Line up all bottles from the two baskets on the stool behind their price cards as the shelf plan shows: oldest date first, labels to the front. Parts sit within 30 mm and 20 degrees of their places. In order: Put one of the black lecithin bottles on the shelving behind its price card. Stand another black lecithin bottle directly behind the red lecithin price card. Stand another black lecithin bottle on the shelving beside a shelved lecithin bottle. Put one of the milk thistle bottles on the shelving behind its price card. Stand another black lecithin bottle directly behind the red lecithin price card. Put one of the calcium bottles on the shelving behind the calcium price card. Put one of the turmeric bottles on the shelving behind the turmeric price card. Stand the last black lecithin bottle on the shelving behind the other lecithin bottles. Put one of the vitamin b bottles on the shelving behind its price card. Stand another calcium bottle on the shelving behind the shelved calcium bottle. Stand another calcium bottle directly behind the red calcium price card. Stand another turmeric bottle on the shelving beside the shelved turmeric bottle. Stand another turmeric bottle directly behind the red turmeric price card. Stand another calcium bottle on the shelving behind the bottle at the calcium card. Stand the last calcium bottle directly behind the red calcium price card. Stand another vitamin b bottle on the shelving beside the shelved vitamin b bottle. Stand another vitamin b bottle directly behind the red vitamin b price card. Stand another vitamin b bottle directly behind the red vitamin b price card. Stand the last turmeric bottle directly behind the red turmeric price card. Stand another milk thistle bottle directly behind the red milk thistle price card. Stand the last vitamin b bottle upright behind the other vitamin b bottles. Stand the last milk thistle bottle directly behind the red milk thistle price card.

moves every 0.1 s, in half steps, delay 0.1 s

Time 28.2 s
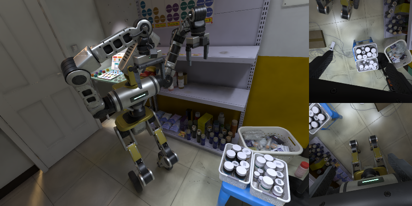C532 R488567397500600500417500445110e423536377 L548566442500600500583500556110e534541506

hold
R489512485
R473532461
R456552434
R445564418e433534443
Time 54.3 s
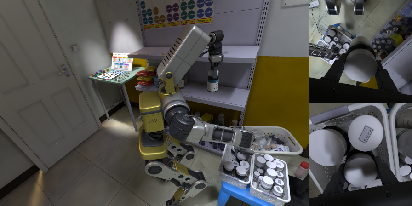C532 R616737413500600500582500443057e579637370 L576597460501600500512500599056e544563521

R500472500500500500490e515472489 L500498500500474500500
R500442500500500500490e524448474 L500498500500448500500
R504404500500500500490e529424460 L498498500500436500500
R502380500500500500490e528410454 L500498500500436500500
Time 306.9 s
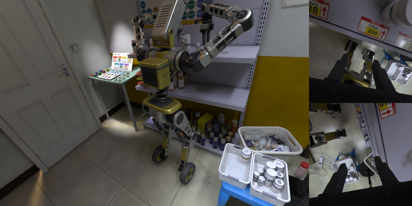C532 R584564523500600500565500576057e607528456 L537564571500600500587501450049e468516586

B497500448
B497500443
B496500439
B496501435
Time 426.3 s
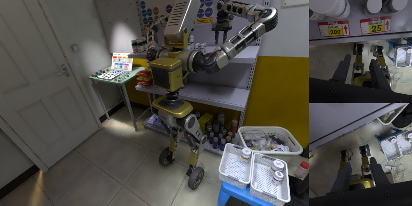C532 R602565511499600500570500429039e627530447 L554564559501600500561500421039e490531586

B500500508
B500500521
B500500536
B500500550
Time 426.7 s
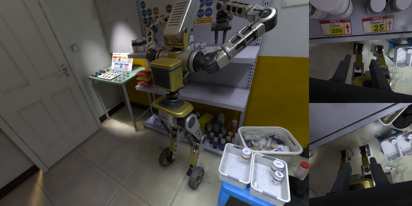C532 R601565514499600500573500432039e629530453 L551564560500600500564500423039e484531584

R499500501 B500500561
L498500501 B500500568
B500500572
R498500501 B500500573
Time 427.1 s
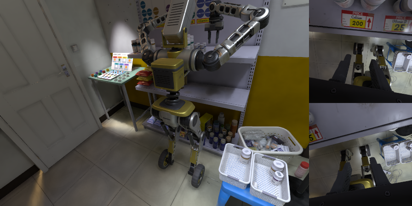C532 R592565529500600500584500446039e631530475 L534565565501600500577500437039e463531575

B500500570
B500500564
B500500554
R502500499 B500500541
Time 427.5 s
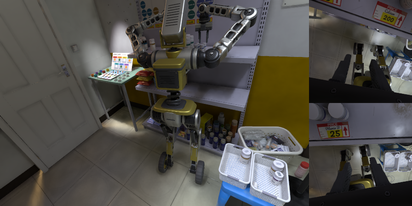C532 R580565542500600499593500463039e629530493 L518565567501600500587499452039e448531566

B500500527
L502498499 B499500512
R504500499 L504498499 B493500502
B480500499
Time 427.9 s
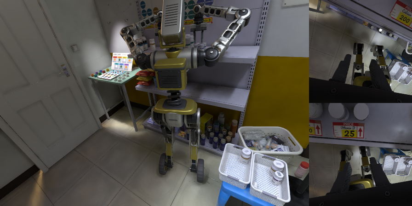C532 R574565547500600499596500471039e627530501 L509564566501600500591499460039e441531558

B465500499
R496496493 L496498495 B452500500
B444500500
B442500500
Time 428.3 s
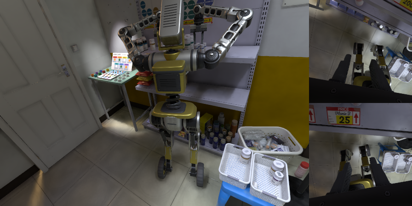C532 R570565531500600499596500471039e622530483 L505564551500600500591500459039e435531541

B444500499
B450500499
B460500500
B475500500
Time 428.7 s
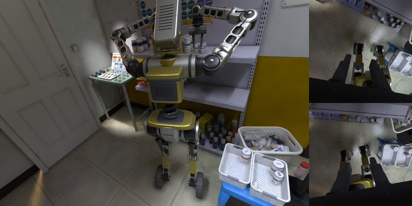C532 R563564508500600500596500471039e616530462 L499564528501600500591500459039e429531520

L501502504 B490500499
B499500492
B502500478
R502500499 L502500499 B501500462
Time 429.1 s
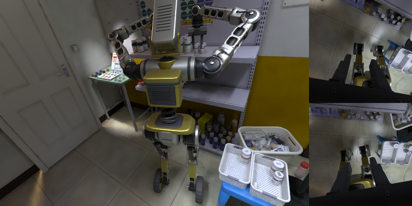C532 R563565504500600499595500469039e616530457 L499565525501600500591499458039e431531520

B500500449
B499500439
R502500499 L502500499500502500500 B499500432
R501500497 B499500428
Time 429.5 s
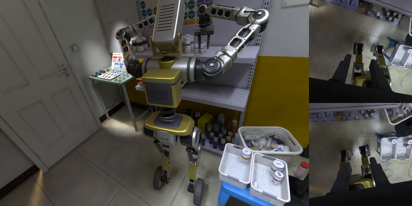C532 R574564494500600499589500454039e618530437 L514564525501600500583500444039e447531532

B500500429
B500500433
B500500441
B500500453
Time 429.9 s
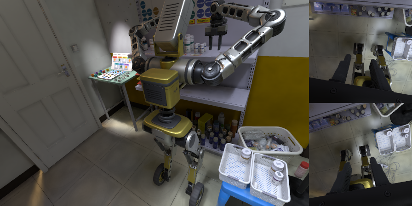C532 R585565478499600500578500437039e617530414 L532564521500600500569500427039e468531541

R498500501 B500500467
L499500501 B500500482
hold
R499500501 L497500503500498500500
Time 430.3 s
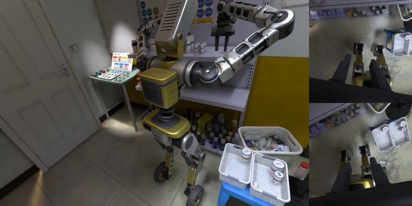C532 R588565471499600500572500430039e615530407 L540564518500600500562500422039e475531543

hold
hold
hold
hold
R500508500e500508500 L500508500e500508500
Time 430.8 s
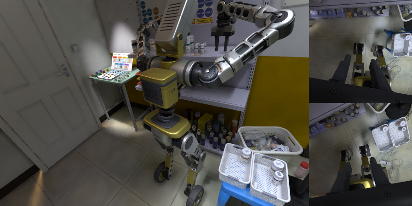C532 R588565471499600500572500431039e615530407 L539564518500600500563500422039e475531543

R500520500e500520500 L500520500e500520500
R500534500e500534500 L500534500e500534500
R500544500e501542499 L500546500e499542501
R500552500e503546500 L500552500e500546503
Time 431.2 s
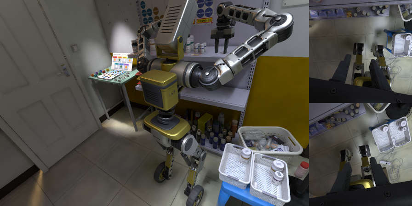C532 R588570471499600500572500431039e615536407 L539570518500600500563500422039e475537543

R500548500e501544499 L500546500e500544503
R500544500e501542499 L500544500e500542500
R500542500e500542500 L500542500e500542500
R500540500e500542500 L500540500e500542500
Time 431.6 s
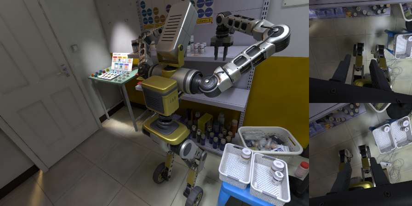C532 R588579471499600500572500431039e616543407 L539579518500600500563500422039e475544544

R500538500e500540500 L500538500e500540500
R500538500e500538500 L500538500e500538500
R500538500e500538500 L500538500e500538500
R500538500e500538500 L500538500e500538500
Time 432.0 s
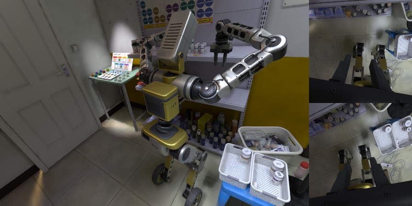C532 R588589471500600500572500431039e616554407 L539589518500600500563500422039e475555544

R500538500e500538500 L500538500e500538500
R500534500e499536501 L500534500e500536497
R500524500e496532501 L500524500e501532496
R500510500
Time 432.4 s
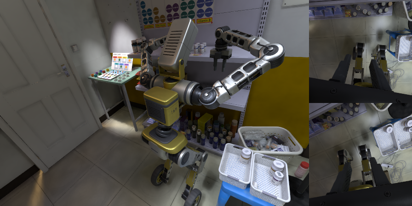C532 R588597471499600500572500431039e615562407 L539596518500600500563500422039e475563543

hold
hold
hold
hold
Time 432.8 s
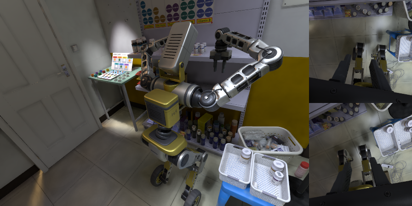C532 R588597471500600500572500431039e615562407 L539597518500600500563500422039e475563543

R514528480500504500509
R530558459500508500500
R544580442500512500500
R548590435500514500500
